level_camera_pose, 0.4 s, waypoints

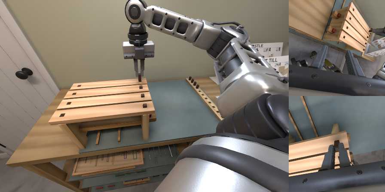R -21 222 415, 1 100 1, 99 -1 14, 11. L -384 133 106, 42 72 55, 75 -62 23, 44. Base. Camera 459, 0 64 76, 100 0 0
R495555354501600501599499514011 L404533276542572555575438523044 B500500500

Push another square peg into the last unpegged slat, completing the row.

R495563354501600501599499514000
